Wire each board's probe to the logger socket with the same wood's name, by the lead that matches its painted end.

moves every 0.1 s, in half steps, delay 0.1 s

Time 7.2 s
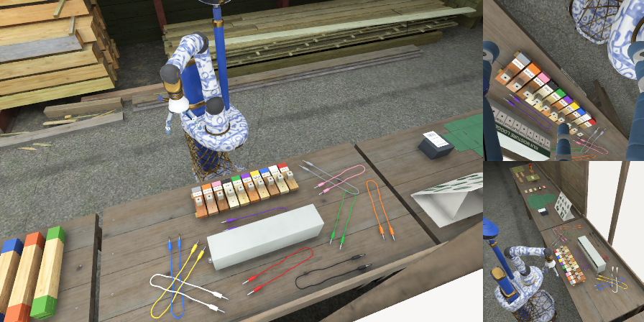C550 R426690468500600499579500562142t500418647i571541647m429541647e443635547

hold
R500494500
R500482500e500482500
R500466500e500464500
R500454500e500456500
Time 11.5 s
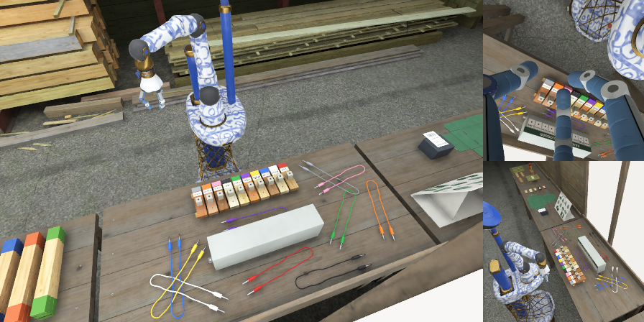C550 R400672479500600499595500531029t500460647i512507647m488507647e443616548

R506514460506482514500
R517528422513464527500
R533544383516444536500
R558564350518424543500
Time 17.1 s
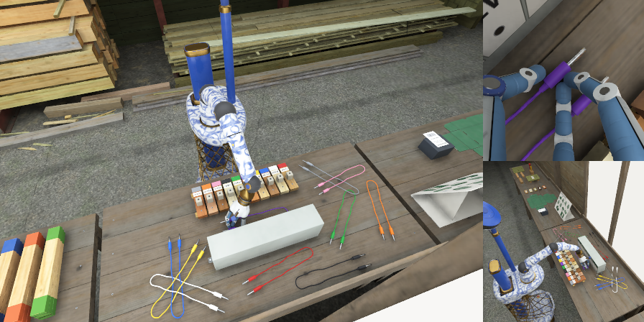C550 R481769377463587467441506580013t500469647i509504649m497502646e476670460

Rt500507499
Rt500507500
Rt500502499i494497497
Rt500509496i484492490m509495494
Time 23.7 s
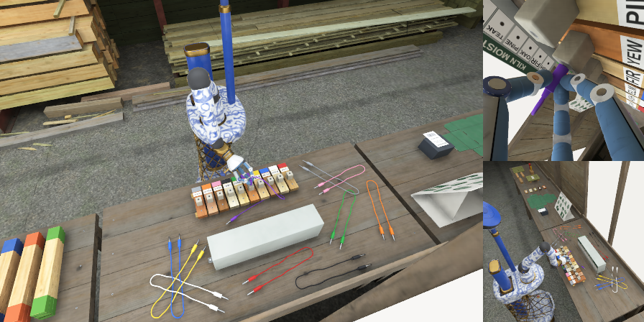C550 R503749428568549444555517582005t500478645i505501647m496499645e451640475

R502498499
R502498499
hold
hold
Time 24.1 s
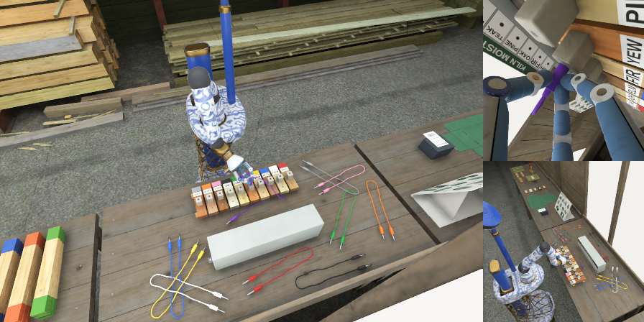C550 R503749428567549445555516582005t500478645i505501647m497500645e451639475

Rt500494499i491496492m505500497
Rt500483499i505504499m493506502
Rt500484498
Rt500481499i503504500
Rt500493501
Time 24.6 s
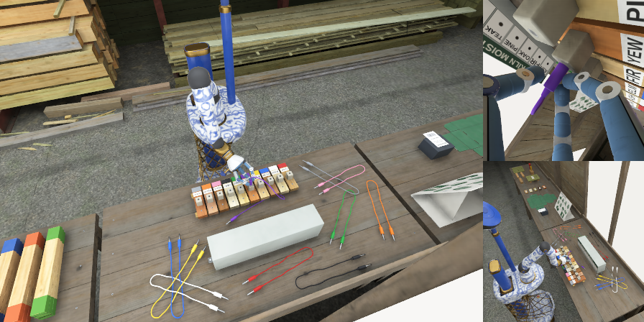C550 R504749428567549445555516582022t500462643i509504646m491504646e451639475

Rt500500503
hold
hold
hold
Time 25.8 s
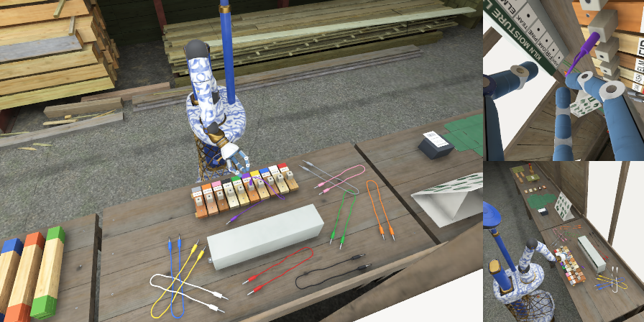C550 R496728428557559443553526581026t500460646i510506646m490505647e449623499

R497460468498508568500
R500474473504506564500
R503484478507504559500
R499488475508504557500e544510484
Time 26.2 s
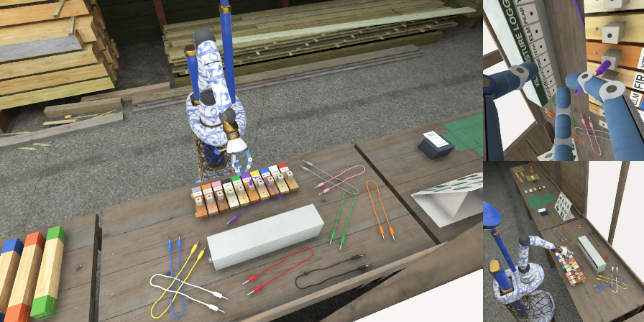C550 R494721422521578441539548578026t500460646i510506647m490505647e456618513

R495494467512502562500
R499498462519498568500
R498502458525496568500
R498502458533492562500
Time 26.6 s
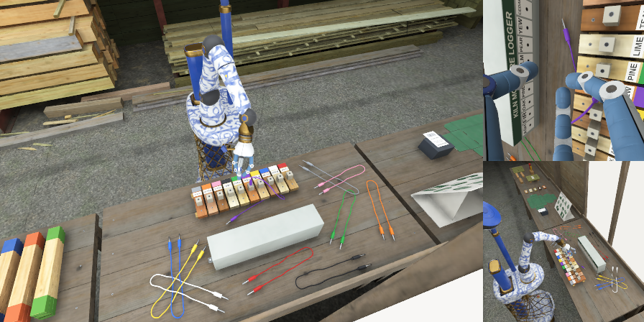C550 R492720415482585450515552584026t500460646i510506647m490505647e466622506

R495504455542486555500
R492508452547480546500
R490520449552474535500
R489540447554470523500
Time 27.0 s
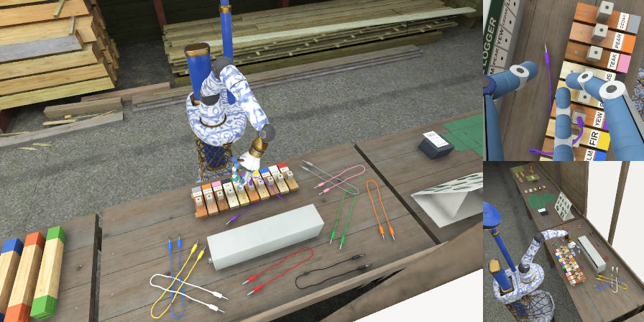C550 R490721405453584474488523596026t500460646i510506647m490505647e476635487

R488572448549468511500
R488598457538472505500
R490610465518484501500
R492608472
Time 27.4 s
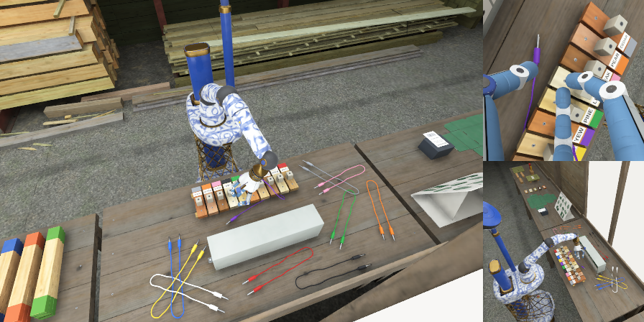C550 R488738395449586492467489594026t500460646i510506647m490505647e479656468

R496594480
R498576487
R498554493
R499532498
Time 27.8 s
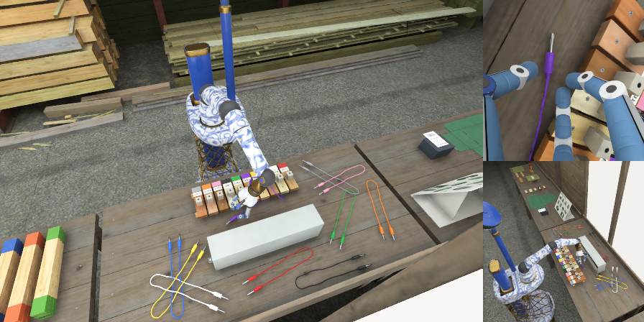C550 R487757391450586492466489593026t500460646i510506647m490505647e481670462

R500514500
hold
R500500500
hold
R498506499498502499500t500504500i496498500m504498500
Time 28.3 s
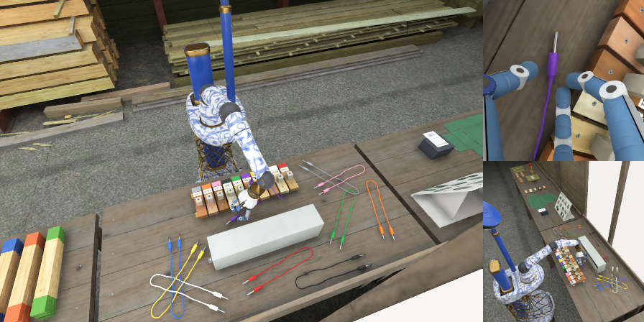C550 R486760391450586491466490593026t500460646i510506647m490505647e481672461

R490524499494504498500
R484540497493506496500t500504500i496497500m505498500
R486542498493506496500t500504501i496497500m505498500
R490534499494504498500t500504501
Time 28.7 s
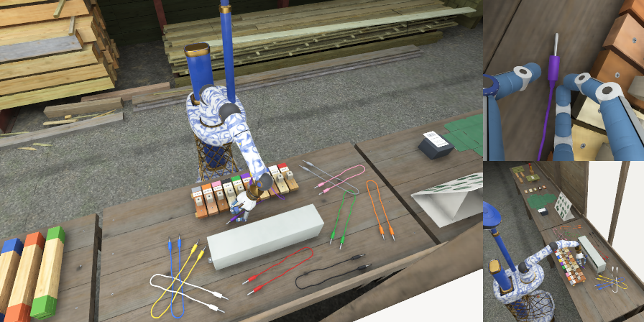C550 R485764391451587490469493595019t500464646i507504647m493504647e480673460

R494524500496500499500t500505500
R498514501t500506500m501500499
Rt500506500
hold
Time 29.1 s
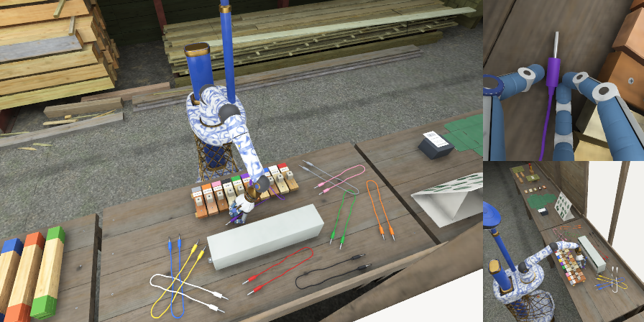C550 R484769390452587487470498595015t500468647i508503648m496503647e480674460

Rt500506500
Rt500507499
hold
Rt500507499
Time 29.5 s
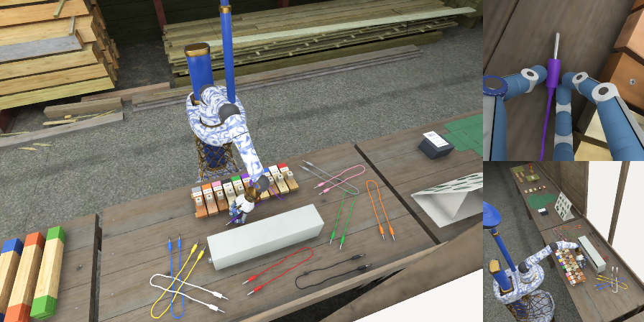C550 R484769390452587486469499595012t500471647i508502648m495503647e480673460

hold
Rt500503499i494499497m502499499
Rt500510496i485493491m511494493
Rt500517493i477489484m519489486
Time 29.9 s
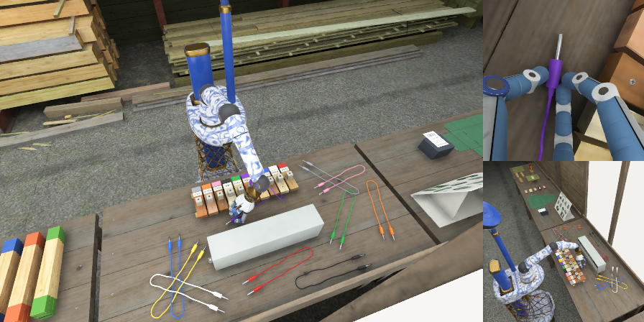C550 R484769390452587486469498595011t500473647i507502648m495503646e480674460

R499508502t500520491i473487479m523487481
R502500499502500501500i474489480m523488482
R511496493497496497500t500517493
R522496482490490493500t500515494i476490482m521489484
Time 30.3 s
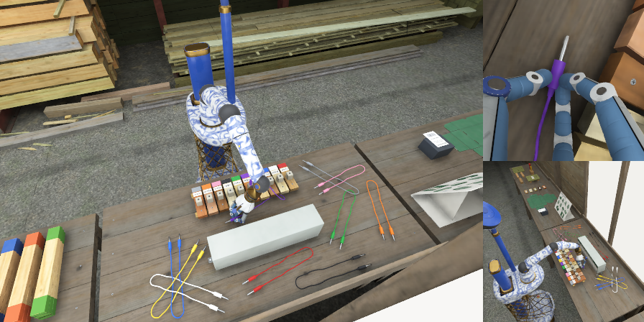C550 R485769389453587485468499595006t500477645i505499646m496502645e480674460

R526498477488488492500t500510496i481493487m516492489
R523500478488488492500
R517504484491492495500
R511508491495496496500
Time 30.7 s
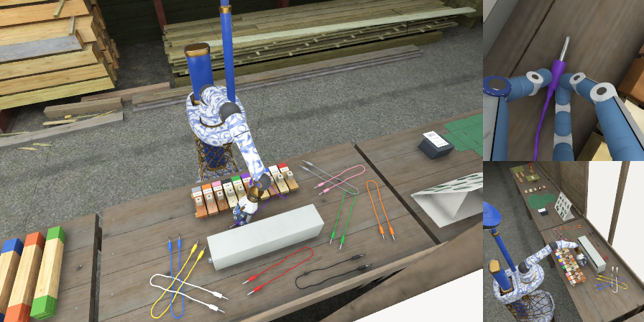C550 R489769385459588475462508592007t500477645i505500647m495502646e481672461

R506508494t500512495i480492486m517491488
Rt500514494i477490484m519489486
Rt500515493i475489481m521488484
Rt500516492i474489480m521487483
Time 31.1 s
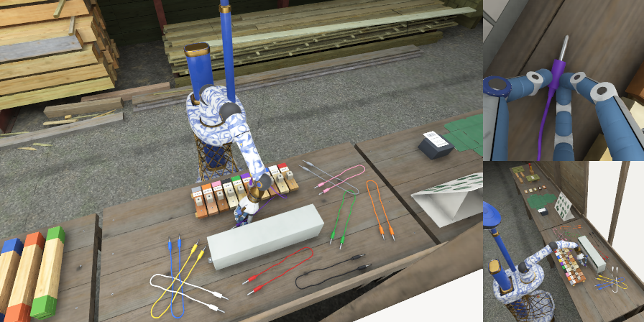C550 R490769384460588473461510591006t500477645i506499647m497502645e481673461

hold
R500500500t500516493
hold
hold
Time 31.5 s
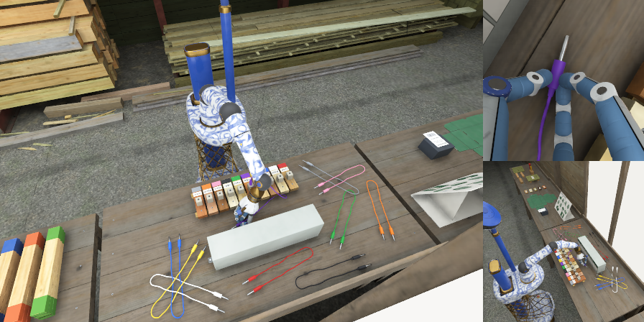C550 R490769384460588473461510591006t500477645i506499646m496502645e481672461

hold
R500502500t500512495i481492487m516491489
R500504500t500503499i494498497m505497497
R498506499t500499500i501500500m499500500
Rt500499500i502501500m498501500
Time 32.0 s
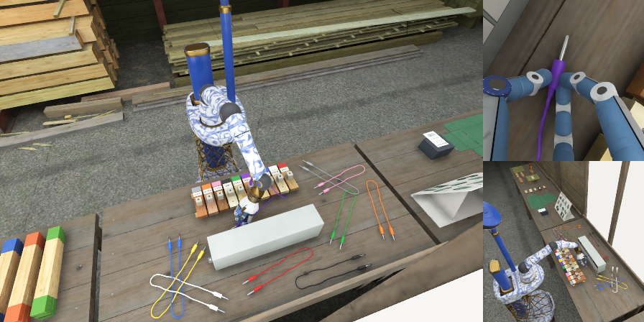C550 R490769384460588473461510591007t500476646i507499647m496502645e481673461

Rt500499499i502501499m496501500
Rt500499499i501501499m495502500
Rm495502501
Ri500501500m495502503
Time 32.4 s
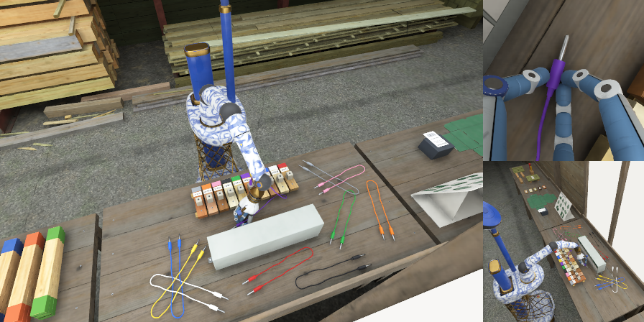C550 R490770384460588473461510591012t500473645i510500646m496502643e481673461

Rm495502504
Ri499501500m494502504
R499496502m494503504
R498474506499498502500m493503504
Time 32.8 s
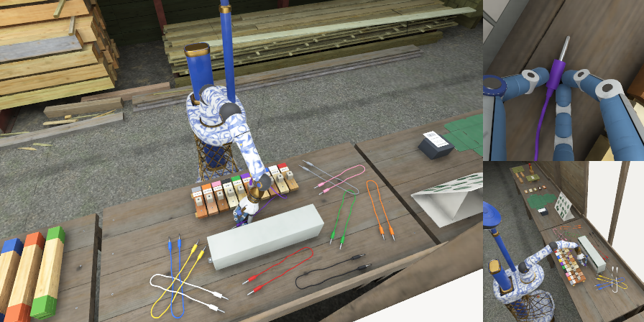C550 R490770384460588473461510591012t500473645i510501647m496502643e481673461

R499446510i499500500
R500418508502496501500t500500501i502503500m495503501
R501402504502492501500t500501501i507507500m493505500
R502398501501486502500t500502501i508508500
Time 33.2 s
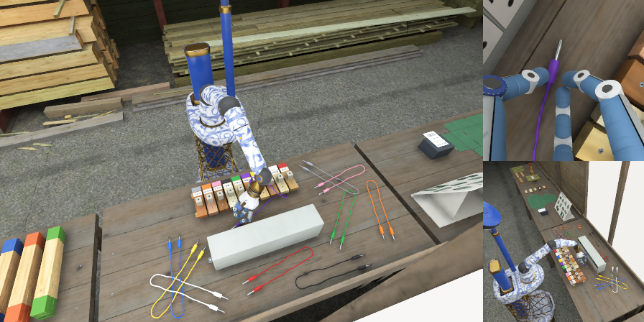C550 R490759385460587472459510591016t500473645i510502647m489505647e480664464

R504416499503480505500t500503501i506506500
R504482499505472506500t500503500
R505544497505468506500t500503500
R505570497503478505500t500504500
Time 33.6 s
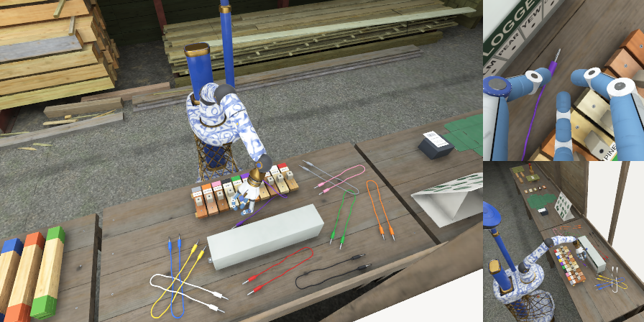C550 R491744385462587468445507583025t500476646i517509646m484509647e477655468

R504566499
R502552501500498500500
R500536500
hold
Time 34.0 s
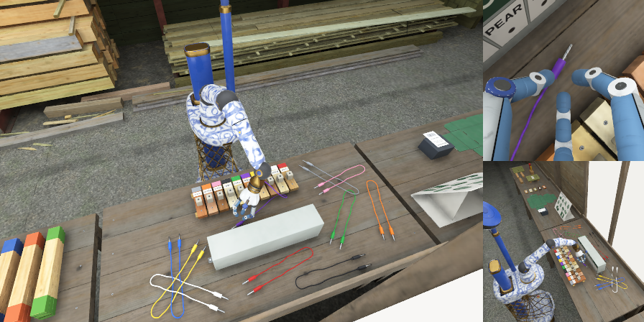C550 R492758385464586465437505577023t500480646i517509646m483510647e479661465

R500504500
hold
hold
Rt500490500i495497501m505497500
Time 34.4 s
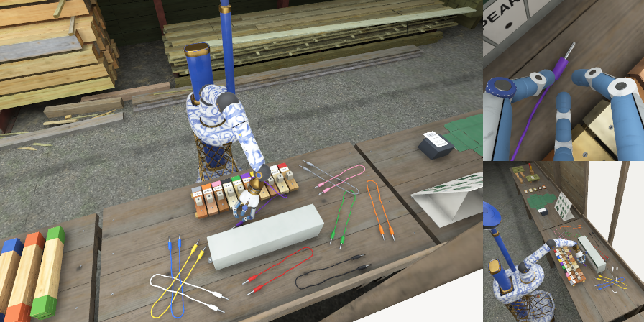C550 R492760385464586465437505577023t500480646i517509646m483510647e479662465

hold
Rt500490500i494497500m506497500
Rt500488500
Ri497499499
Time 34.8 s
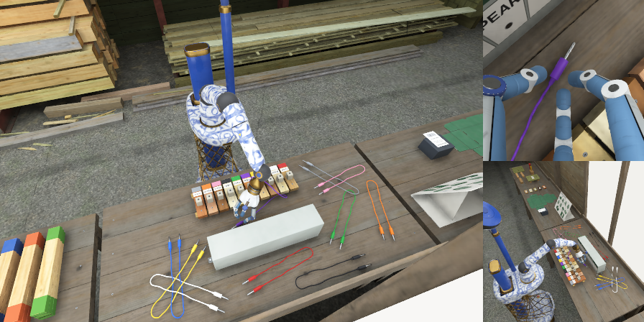C550 R492760385464586465437505577023t500469646i512507647m488507647e479662465

Rm501499500
hold
Rt500499500
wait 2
R492518500498506499500t500505500i496497500m505497500
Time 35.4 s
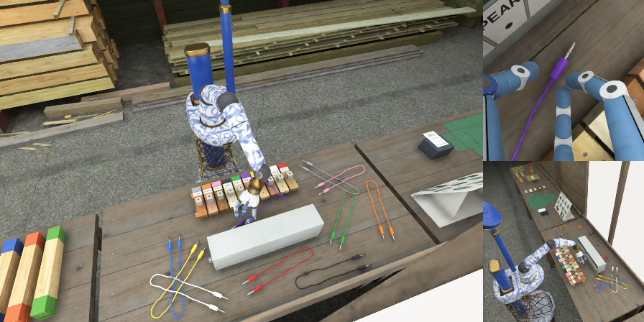C550 R492760385464586465437505577026t500461647i510506647m490506647e479662465

R486536498499512498500
R489542497501510498500t500505500i496497500m505497500
R490536497500508500500t500505500i495498500m504498499
R494526500500504500500t500505500
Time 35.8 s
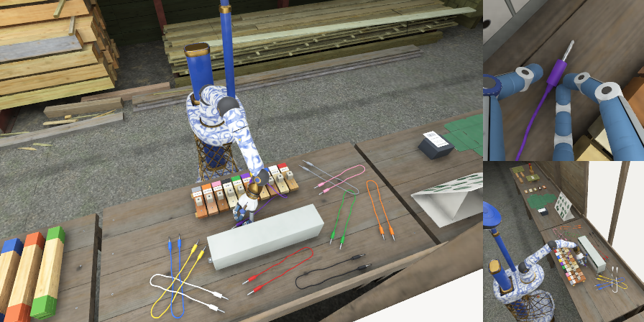C550 R490767384463587467442506581017t500466646i508503647m494503648e479666463

R498516501t500505500m503499499
Rt500505500
Rt500505500
Rt500505500
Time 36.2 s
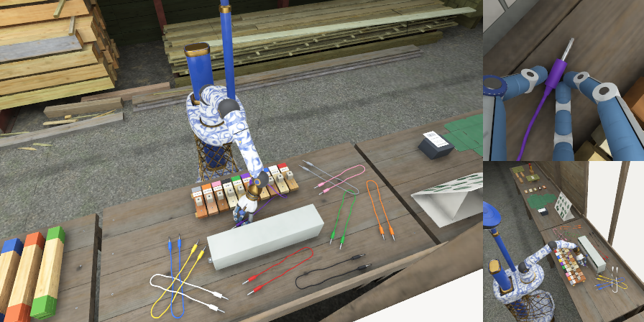C550 R490769384462587467443506582011t500472647i509503649m497501646e480668462

R498508499t500505500
Rt500501499i493498496
Rt500508497i484492491m508495495
Rt500515493i476487483m517490487
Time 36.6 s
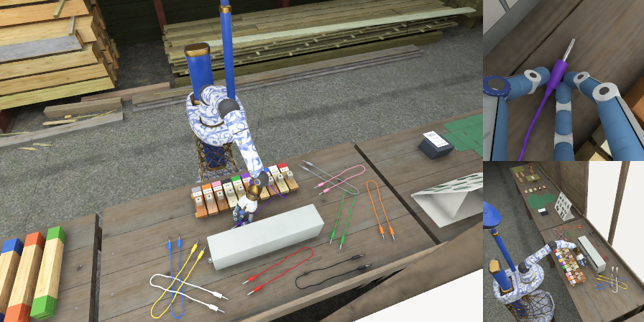C550 R490769384463587467443506582010t500474647i509503649m497501646e480668462

Rt500520491i471485477m522488482
R498506501i471487478
Rm521489483
R499500502
R501478504
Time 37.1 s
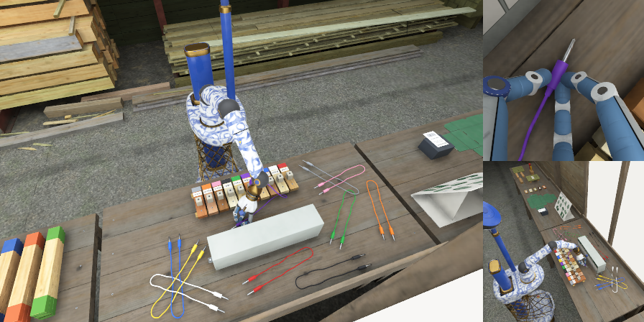C550 R490770384463587467443506582006t500476645i507500648m498500645e480669462

R505448506
R503414505t500512496i478491486m515492490
R499392502500500500500
R494384500494492498500t500513495i477490485m516492489
